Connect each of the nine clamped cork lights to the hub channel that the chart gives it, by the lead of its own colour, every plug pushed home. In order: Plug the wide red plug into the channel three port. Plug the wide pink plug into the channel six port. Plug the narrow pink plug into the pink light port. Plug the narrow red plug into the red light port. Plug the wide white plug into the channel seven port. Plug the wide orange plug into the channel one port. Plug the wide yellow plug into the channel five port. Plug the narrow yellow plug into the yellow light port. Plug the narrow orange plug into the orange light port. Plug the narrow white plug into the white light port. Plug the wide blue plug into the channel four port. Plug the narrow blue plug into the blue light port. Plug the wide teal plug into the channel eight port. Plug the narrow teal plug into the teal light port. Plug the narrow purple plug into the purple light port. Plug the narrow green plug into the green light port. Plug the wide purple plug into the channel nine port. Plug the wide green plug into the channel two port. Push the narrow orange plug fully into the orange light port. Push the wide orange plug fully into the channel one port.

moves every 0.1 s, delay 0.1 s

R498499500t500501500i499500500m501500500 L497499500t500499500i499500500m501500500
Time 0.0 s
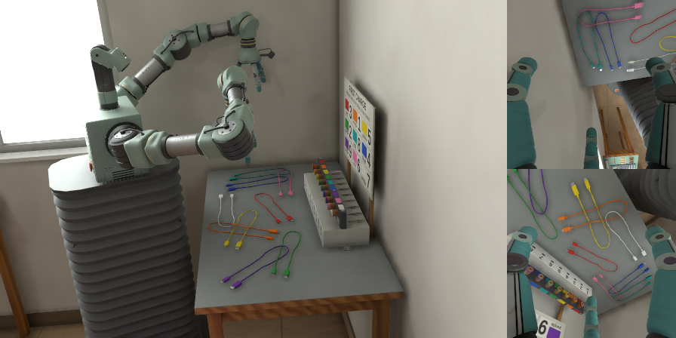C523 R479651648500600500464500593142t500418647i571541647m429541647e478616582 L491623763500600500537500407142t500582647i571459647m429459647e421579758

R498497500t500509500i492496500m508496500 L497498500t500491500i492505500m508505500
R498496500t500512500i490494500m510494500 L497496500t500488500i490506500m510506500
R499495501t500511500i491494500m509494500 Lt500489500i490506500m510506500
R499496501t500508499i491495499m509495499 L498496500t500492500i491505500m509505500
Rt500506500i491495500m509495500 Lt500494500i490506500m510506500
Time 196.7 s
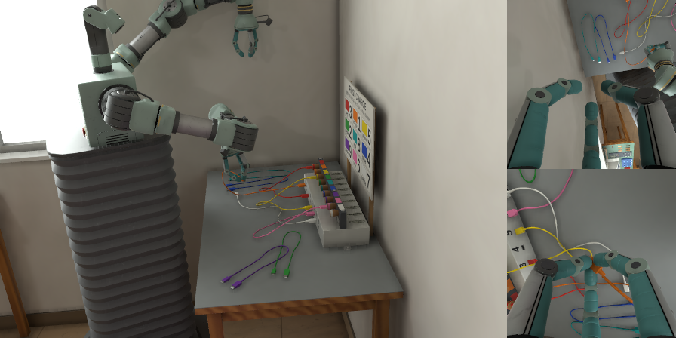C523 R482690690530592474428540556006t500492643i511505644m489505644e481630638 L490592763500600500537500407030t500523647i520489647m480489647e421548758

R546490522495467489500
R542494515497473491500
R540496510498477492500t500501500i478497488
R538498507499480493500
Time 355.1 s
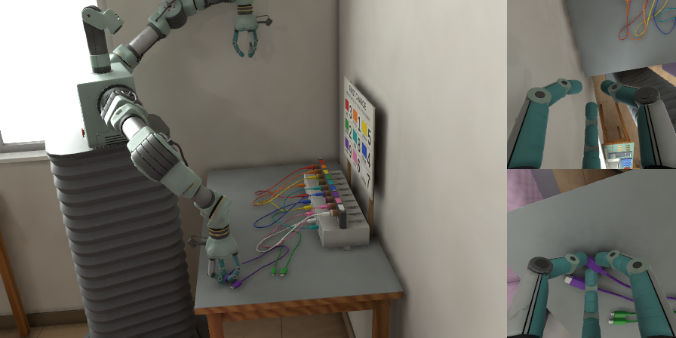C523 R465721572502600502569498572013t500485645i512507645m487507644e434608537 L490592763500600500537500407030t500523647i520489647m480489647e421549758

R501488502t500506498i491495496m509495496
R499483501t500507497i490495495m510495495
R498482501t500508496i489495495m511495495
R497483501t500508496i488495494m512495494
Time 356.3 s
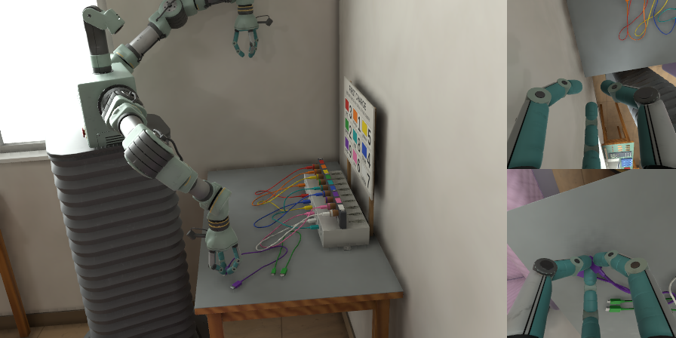C523 R465714573502600503569497573006t500491642i511505644m488505644e431605535 L490592763500600500537500407030t500523647i520489647m480489647e421549758

R500490498i480495488
R501480496m520496489
R504466494
R507454494500498500500e478487491
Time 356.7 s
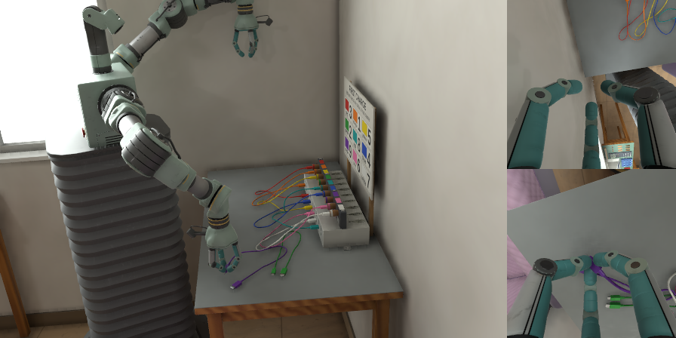C523 R466710572502600503569497572006t500492642i511505644m489505644e428602534 L490592763500600500537500407030t500523647i520489647m480489647e421549758

R513447497500486500500i480496488m520496488
R519445502500473500500t500504498i479496488
R525449510500461500500m521496488
R530454517500456500500
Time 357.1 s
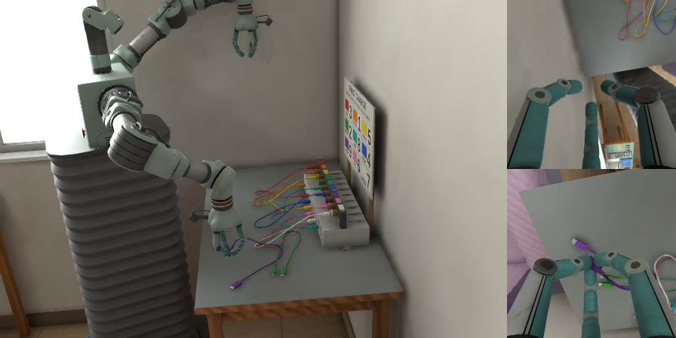C523 R471694572502600503551497586006t500492642i511505644m489505644e422599532 L490592763500600500537500407030t500523647i520489647m480489647e421549758

R534461524500454500500
R536466529500453500500
R536472532500452500500t500503499
R535476535500452500500
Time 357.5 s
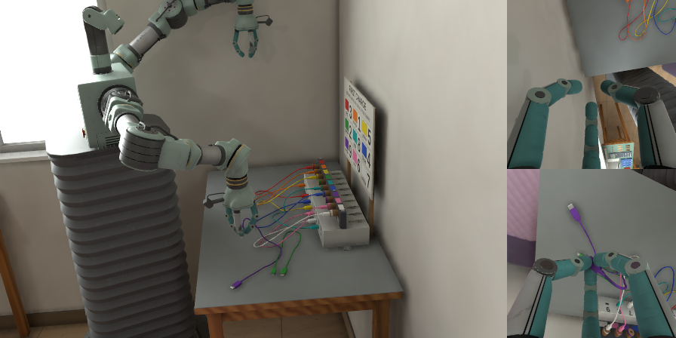C523 R483683580500600504503496600006t500492642i511505644m489505644e431601535 L490592763500600500537500407030t500523647i520489647m480489647e421549758

R533481538500453500500m522496488
R533484542500453499500i478496487
R532488546498453498500e550513531
R531492548496453497500t500502499i478497487m522496487e550512535
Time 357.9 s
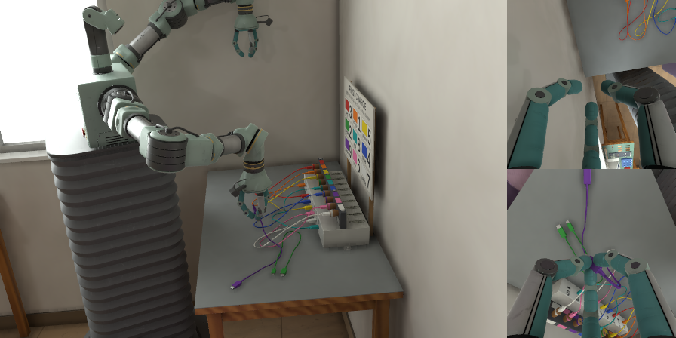C523 R494678592498600503454496589006t500492643i511505644m488505644e444606542 L490592763500600500537500407030t500523647i520489647m480489647e421549758

R529495551494454494500m522497487e549511538
R527499553492455491500t500501499i479497488e546512540
R524503555492455488500
R523505555492456485500
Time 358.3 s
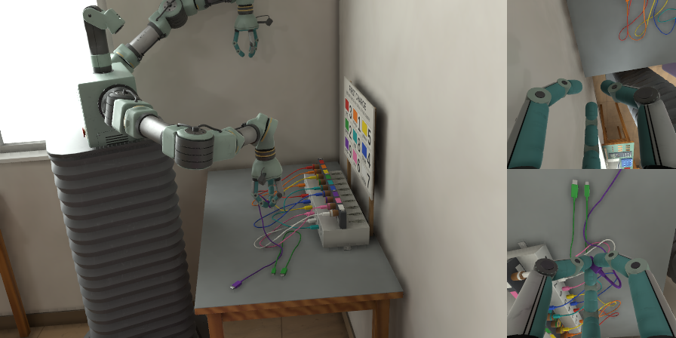C523 R504678610508600496414509550006t500491642i511506644m488505644e458610553 L490592763500600500537500407030t500523647i520489647m480489647e421548758

R522508555493457482500t500501500m522498488
R521511554494459479500
R521514553495464476500
R522517551497471473500t499500500i478498488
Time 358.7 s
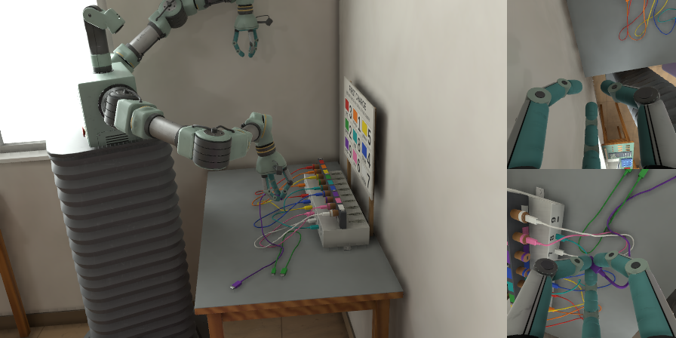C523 R512681624528596496405528512006t500492643i511506644m489506644e466616563 L490592763500600500537500407030t500523647i520489647m480489647e421548758

R527520549499481471500
R533524546501490471500
R540525537501496476500
R545525527501499483500
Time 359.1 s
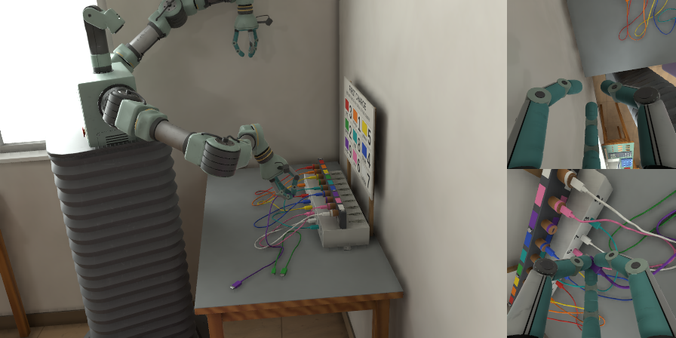C523 R523688639554584501416554496007t500491643i511506644m489506644e470626572 L490592763500600500537500407030t500523647i520489647m480489647e421548758

R545522515
R540518507
R531513502501501498500
R522509500
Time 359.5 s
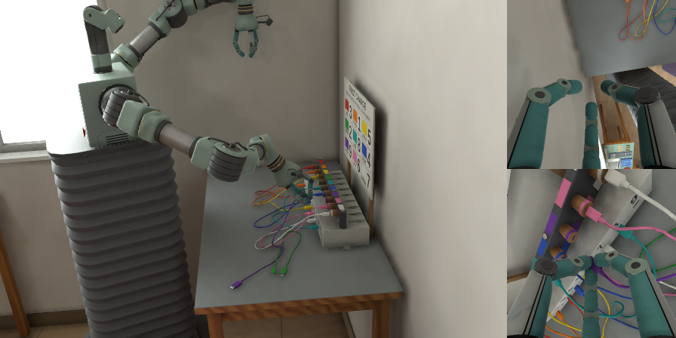C523 R536695643561579502421561496007t500491643i511506644m489506644e472631579 L490592763500600500537500407030t500523647i520489647m480489647e421548758

R513504499
R506501500
Rt500499501
hold
